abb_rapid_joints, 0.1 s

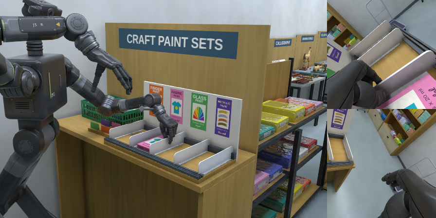R joints 4 122 19 119 107 -62 39, 383 -327 404, 0 0 -100, 100 0 0, 96, tips 15 -12 123, 21 106 124, 4 106 125, -13 107 122, -28 104 102. L joints 40 24 -34 85 48 -65 -12, 564 119 59, 7 -7 -99, -76 65 -10, 0, tips 14 -43 123, 16 -59 125, 7 -45 62, -10 -43 56, -22 -42 51. Torso joints 374. Base. Camera 595 -1321 613, -4 96 -26, 100 4 2
T_ROB_R: MoveAbsJ [3.7,122.3,18.7,118.6,106.5,-61.7,39.1], vmax, fine, tool0;
T_ROB_R: g_MoveTo 96.0;
T_ROB_R: Set_thumb [14.9,-12.0,123.1];
T_ROB_R: Set_index [21.1,105.7,124.2];
T_ROB_R: Set_middle [4.0,106.3,125.3];
T_ROB_R: Set_ring [-12.5,106.7,121.6];
T_ROB_R: Set_little [-28.1,104.4,102.2];
T_ROB_L: MoveAbsJ [39.5,23.7,-33.8,84.5,48.4,-64.6,-11.9], vmax, fine, tool0;
T_ROB_L: g_MoveTo 0.0;
T_ROB_L: Set_thumb [14.0,-43.3,123.1];
T_ROB_L: Set_index [15.7,-58.7,125.3];
T_ROB_L: Set_middle [6.5,-45.1,62.5];
T_ROB_L: Set_ring [-9.9,-42.9,55.7];
T_ROB_L: Set_little [-22.3,-41.6,50.8];
Set_torso [374.4];
Set_base [0.0,0.0,0.0];

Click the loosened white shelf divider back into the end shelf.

T_ROB_R: MoveAbsJ [3.7,122.2,18.7,118.6,106.5,-61.7,39.1], vmax, fine, tool0;
T_ROB_L: MoveAbsJ [39.8,23.5,-33.7,84.4,48.7,-64.3,-12.3], vmax, fine, tool0;
T_ROB_L: Set_thumb [15.0,-45.3,121.1];
T_ROB_L: Set_index [15.7,-63.7,125.3];
T_ROB_L: Set_middle [6.5,-45.0,63.1];
T_ROB_L: Set_ring [-9.9,-43.0,55.5];
T_ROB_L: Set_little [-22.0,-41.6,50.7];
Set_base [0.3,-0.1,0.0];
